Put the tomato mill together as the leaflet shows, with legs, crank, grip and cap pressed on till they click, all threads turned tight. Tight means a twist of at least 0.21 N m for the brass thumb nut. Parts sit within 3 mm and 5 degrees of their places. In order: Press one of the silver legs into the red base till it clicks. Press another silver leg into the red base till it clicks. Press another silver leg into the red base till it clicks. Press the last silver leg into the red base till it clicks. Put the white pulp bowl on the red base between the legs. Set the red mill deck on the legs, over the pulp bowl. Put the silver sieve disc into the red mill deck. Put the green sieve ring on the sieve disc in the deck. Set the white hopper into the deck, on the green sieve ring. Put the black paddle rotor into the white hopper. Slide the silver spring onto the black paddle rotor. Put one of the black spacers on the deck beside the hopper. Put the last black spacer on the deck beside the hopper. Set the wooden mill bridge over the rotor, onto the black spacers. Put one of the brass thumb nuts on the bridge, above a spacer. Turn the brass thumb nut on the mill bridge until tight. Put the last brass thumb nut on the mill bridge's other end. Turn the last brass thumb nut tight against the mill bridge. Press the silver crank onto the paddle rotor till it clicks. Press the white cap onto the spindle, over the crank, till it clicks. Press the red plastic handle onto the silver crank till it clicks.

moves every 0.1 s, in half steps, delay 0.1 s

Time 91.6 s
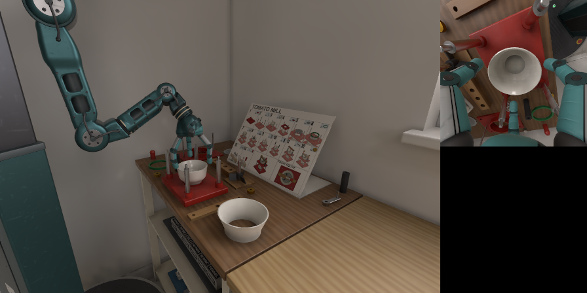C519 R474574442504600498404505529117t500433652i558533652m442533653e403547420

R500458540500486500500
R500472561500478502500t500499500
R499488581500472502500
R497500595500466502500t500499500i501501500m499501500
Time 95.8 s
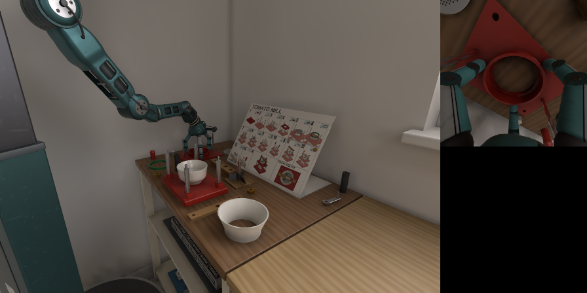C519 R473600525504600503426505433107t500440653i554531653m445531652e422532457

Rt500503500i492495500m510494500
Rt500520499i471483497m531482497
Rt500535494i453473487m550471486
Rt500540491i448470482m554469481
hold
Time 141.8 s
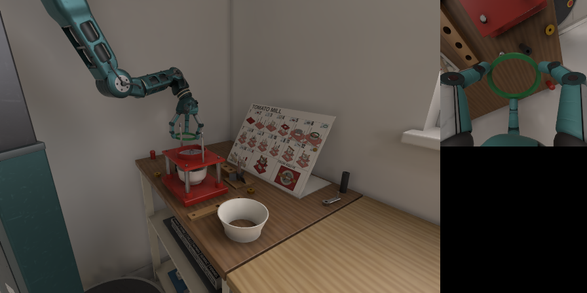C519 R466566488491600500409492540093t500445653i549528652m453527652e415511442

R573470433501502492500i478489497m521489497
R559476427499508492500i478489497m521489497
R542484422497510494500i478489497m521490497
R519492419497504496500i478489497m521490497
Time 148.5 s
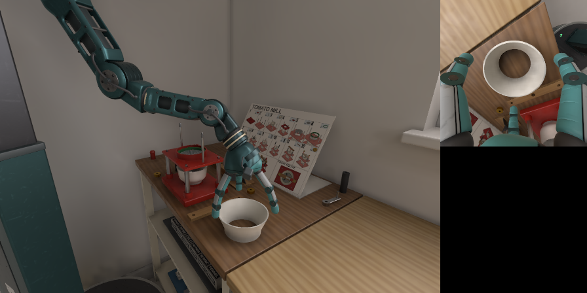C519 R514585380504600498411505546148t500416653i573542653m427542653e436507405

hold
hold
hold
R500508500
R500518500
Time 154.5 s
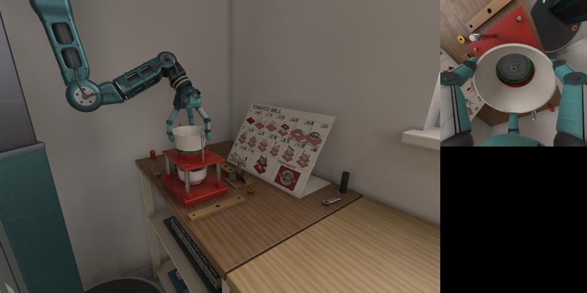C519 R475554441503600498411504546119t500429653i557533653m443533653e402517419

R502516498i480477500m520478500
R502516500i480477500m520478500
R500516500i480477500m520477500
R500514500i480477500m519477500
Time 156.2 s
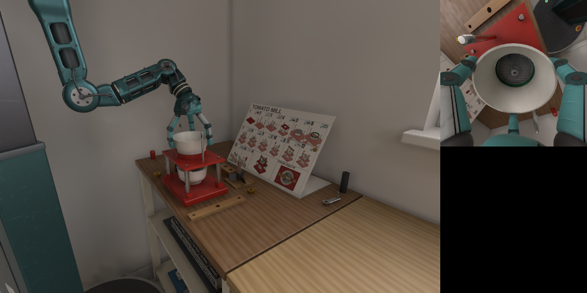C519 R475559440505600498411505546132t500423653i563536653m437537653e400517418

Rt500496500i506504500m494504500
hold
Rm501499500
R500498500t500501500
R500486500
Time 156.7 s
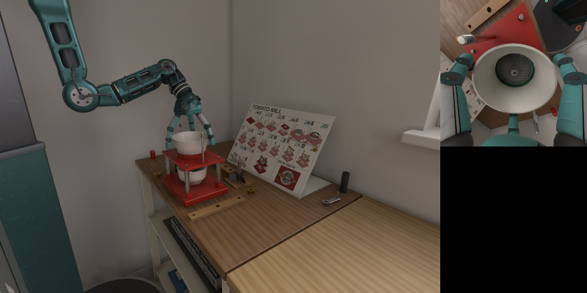C519 R475559440505600498411505546148t500417653i572542653m428542653e400517418

R500472500
R500456500
R502446502t500502500i498499500m502499500
R506454501t500503501i496497502m505497502
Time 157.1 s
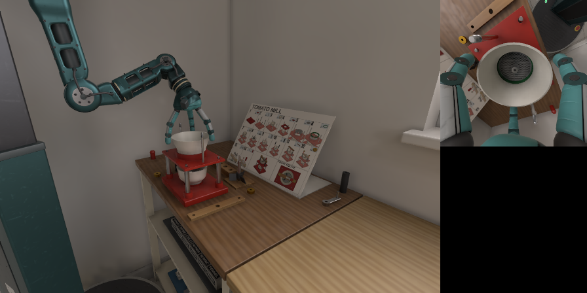C519 R475552440505600498411505546148t500418653i572541653m429541652e403517419

R510468503500502500500t500510503i487493504m514492504
R514482502t500503500i498499500m502499500
R517490504502502500500t500503501i496498501m505497501
R517494504t500496498i505503497m496502498
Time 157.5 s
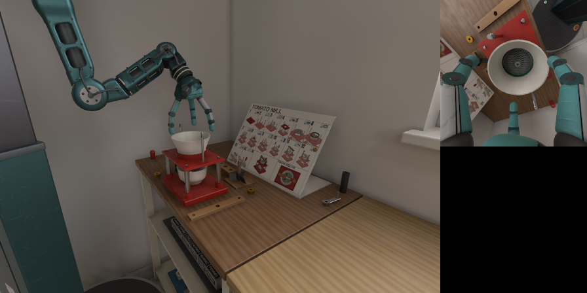C519 R477546441505600498412505547132t500424654i564537655m437537654e407517421

R519496503500502498500t500501499i501500498m500500499
R519500503500502498500t500503498m500500498
R519502505t500505499i498499499m502499499
R519504505502502500500t500505499i497498499m503498499
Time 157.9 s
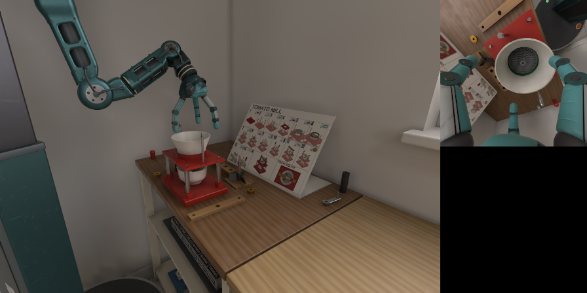C519 R481545442506600499413506548133t500425653i566538653m436537653e409516422

R519504503t500504500i496498500m504498500
R519502503500504500500i496498500
R519502503t500502500i496497500m504497500
R519502503500502500500t500502500i496498500
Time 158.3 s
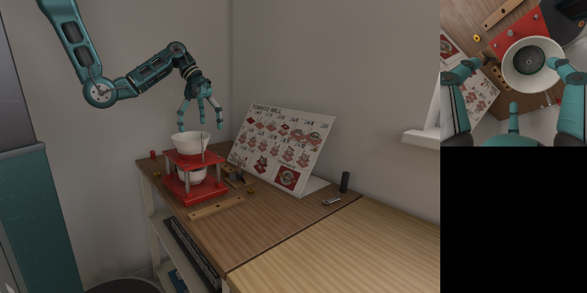C519 R485546442506600499413505550124t500430652i562536653m440535653e412515424

R519502503502502500500t500503500i496498500m504498500
R519502505502502498500t500503500i496497500m503498500
R519504503t500503500i496497500m504497500
R519502503500502500500t500503500i496497500m504498500
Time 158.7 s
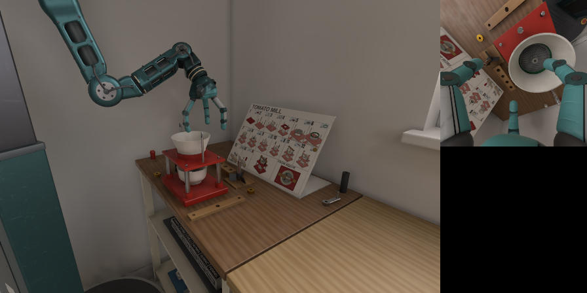C519 R489547443506600500414505551114t500434652i556532652m445532652e416514425

R519502505t500506500i495497500m504497500
R519502505502502500500t500504500i495497500m504498500
R519502503502502498500t500505500i495497500m504497500
R519502503i496498500m504498500
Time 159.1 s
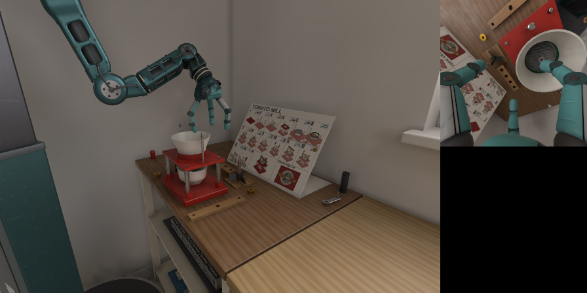C519 R493547444506600501415505552102t500439652i551529652m449529652e419513427

R519504503500504500500t500505500i495497500m504497500
R519502503t500503500m504498500
R519502505t500505500i495497500m504497500
R519502505502502500500t500503500m504498500
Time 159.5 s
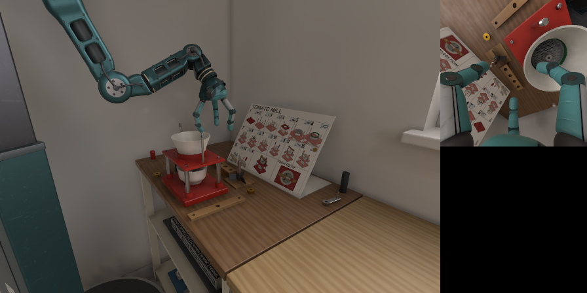C519 R497548445506600501416505554092t500444652i546526652m454526652e423512428

R519502503t500506500i496497500m504497500
R519502503502502498500m504498500
R519502503500502498500t500505500i496498500m504498500
R519502503500502500500t500505500i496498500m504498500
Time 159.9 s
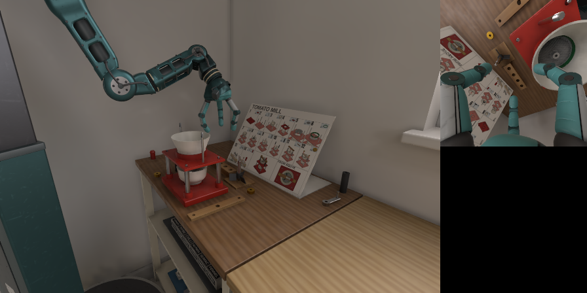C519 R502548446507600502417505555081t500450652i542524652m459524652e426511429

R519504503500502500500t500505500i496498500m504498500
R519506503502502500500t500505500i496498500m504498500
R519504505502502498500t500505500i496498500m504498500
R519502505t500505500i496498500m504498500
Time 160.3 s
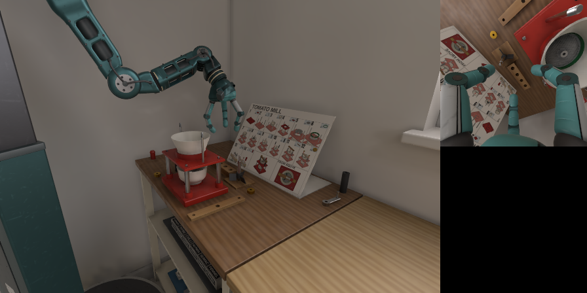C519 R506549447507600502418505557070t500456652i537521652m463521652e429509430

R517504504500502500500t500504500i496498500m504498500
R517506504500504500500t500505500i496498500m504498500
R519506503t500504500i496498500m504497500
R519508503502502500500t500504500i496498500m504498500
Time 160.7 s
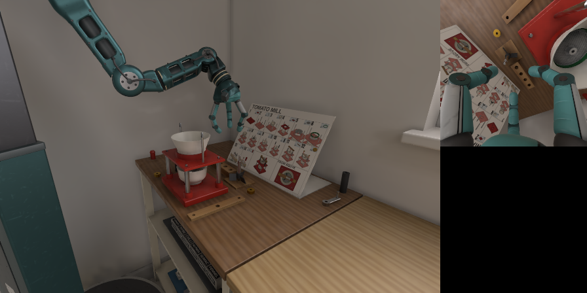C519 R509550448508600502419505558061t500461652i533519652m467519652e431508431

R519508503t500504500i496498500m504497500
R517510504500502500500t500504500i496498500
R515510504500502500500t500504500i496498500m504498500
R515512504t500504500i497498500m503498500
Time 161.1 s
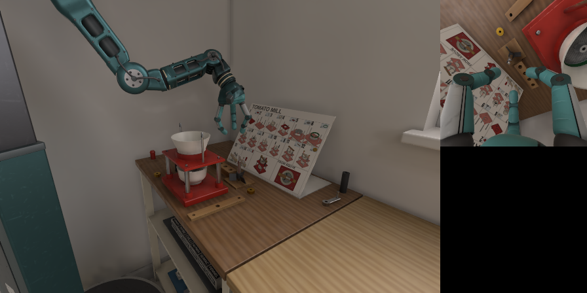C519 R513552448507600503420504559050t500466652i529517652m471517652e434506432

R514514502502502498500t500504499i495497498m505497498
R514518502t500510497i486492495m514492495
R514520502500502500500t500503500i497498500m503498500
R512526502500502500500t500500501i503502501m497501501
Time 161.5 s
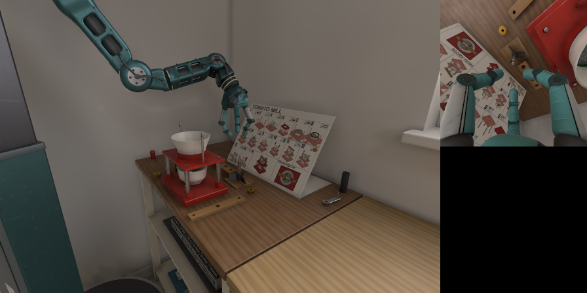C519 R516556449508600503420505560030t500474650i519511650m481511650e437504433

R510534503t500503500i497499500m503498500
R504550501t500500501i502501501m498501501
R502560502t500504499i494497498m506497498
R500554500t500498501i503502501m497502501
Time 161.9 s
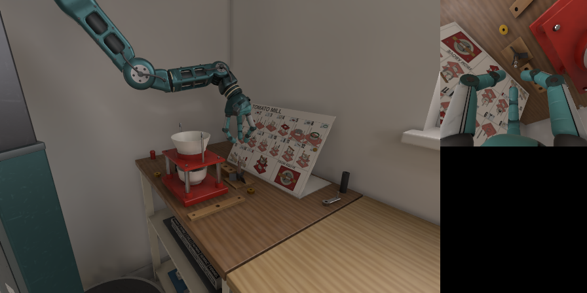C519 R518563449508600503421504561030t500475651i520511651m481511651e439503433

R500536500
R500518500i504502502m496502502
hold
hold
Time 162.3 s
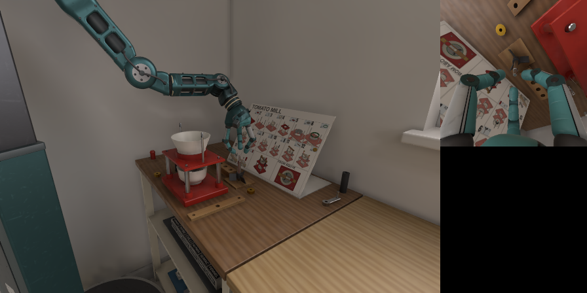C519 R518571449508600503421505561035t500474652i523513652m478513652e440503434

R498500500
hold
hold
hold
R500512500
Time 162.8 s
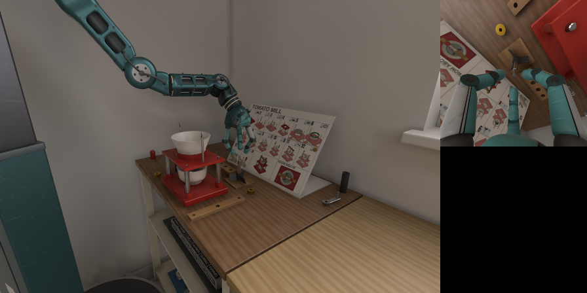C519 R518571449508600503421505561036t500474652i523513652m477513652e439503433

R500526500
R500546500
R500558500t500502500i498499500m502499500
R500552500t500505500i496498500m504497500
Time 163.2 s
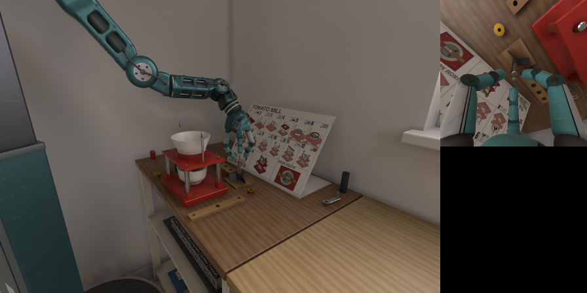C519 R518579449508600503421504561036t500474652i523513652m477513652e442500435

R500534500i496497500
R500516500t500505500i496497500m505497500
Rt500504500i496497500m505497500
Rt500504500i496497500
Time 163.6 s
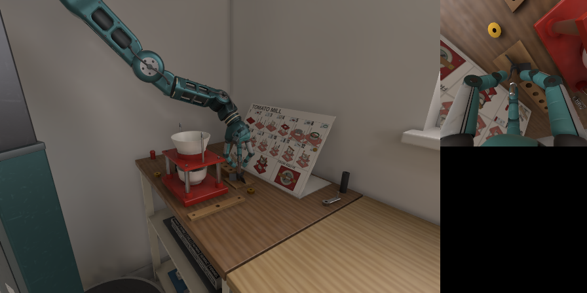C519 R518585449508600503421504561025t500480652i518511653m482510653e445498436

Rt500504500i495497500m505497500
Rt500504500i495497500m505497500
Rt500504500i495497500m505497500
Rt500505500i495497500m505497500
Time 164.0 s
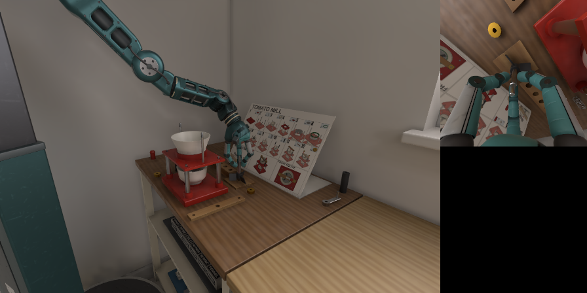C519 R518585449508600503421505561015t500484652i514508653m487508653e445498436

Rt500504500i495497499m505497499
Rt500501500i498499499m502499499
R500502500t500513492i481489487m519489487
Rt500526482i467481471m533481471
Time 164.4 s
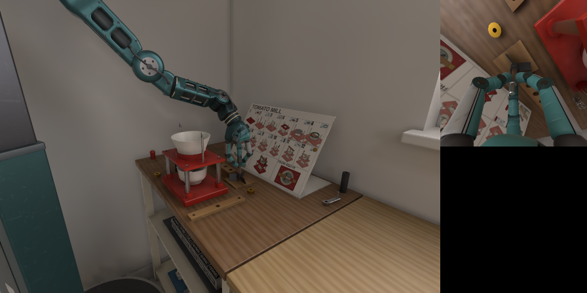C519 R518585449508600503421505561009t500487653i511506653m490506653e445498436

R500498500t500534474i460477458m540477457
R500486500m539477458
R500470500t500532476m539478460
R500448500i461477460
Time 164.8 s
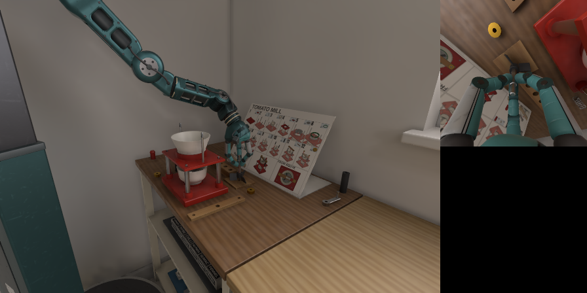C519 R518583449508600503421505561005t500489651i510506652m492505651e443500435

R498432500
R498422500
R500420500
R500420500
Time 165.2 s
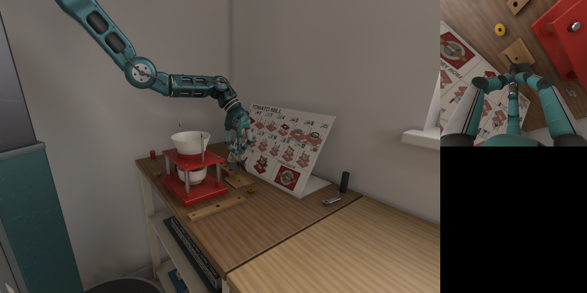C519 R518571449508600503421505561005t500489651i510506652m492505651e439503433

R500422500
R496426501
R494426499500498500500
R488430498
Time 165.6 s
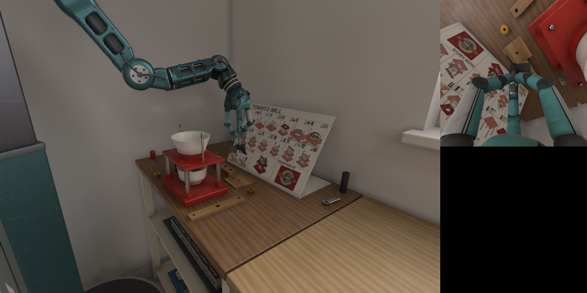C519 R518554449508600503421505561005t500489651i510506652m492505651e438504433

R483434496
R473442496500500502500
R467448495
R456454492498498502500
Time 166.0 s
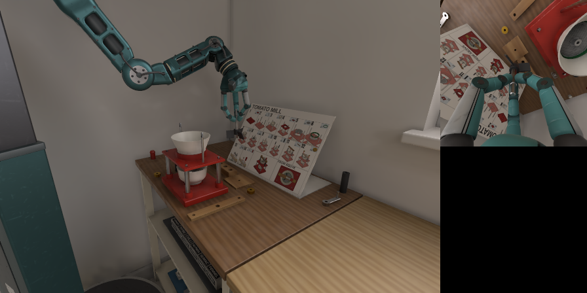C519 R513539449508600504420505560005t500489651i510506652m492505651e437505433

R446460489498498502500
R429472486499498504500
R417482483499496504500
R404492481499496504500
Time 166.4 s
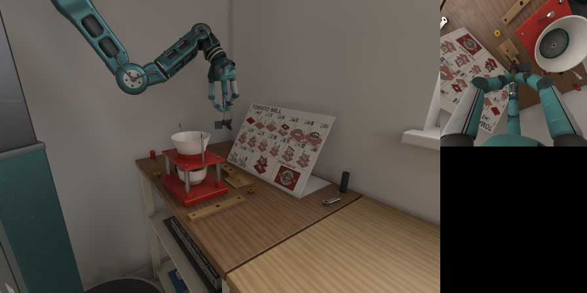C519 R500531446507600503419504559005t500489651i510506652m492505651e429509431

R396500480499498504500
R404512481499498504500
R423524484499496504500
R450542491
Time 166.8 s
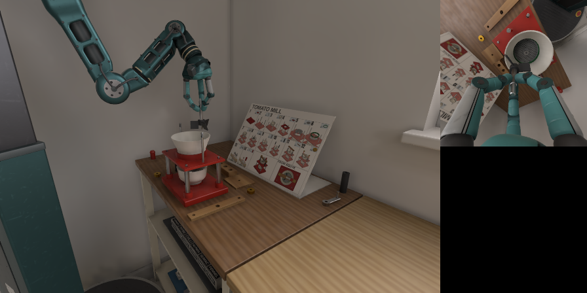C519 R480532442505600502418503557005t500489651i510506652m492505651e414515425

R477556495
R492554499
R498538500
R500518500
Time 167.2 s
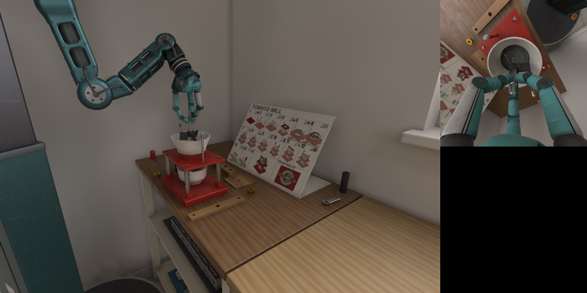C519 R475542441504600502417502556005t500489651i510506652m492505651e407516422

R500506500
hold
hold
hold
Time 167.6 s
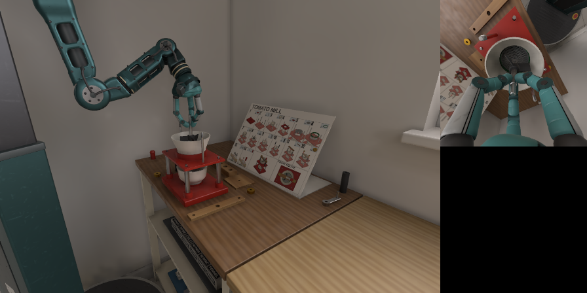C519 R475544441504600502417502556005t500489651i510506652m492505651e407517422

R502508498500498500500
R502518498
R500524498498498500500
R500524498
R498522498
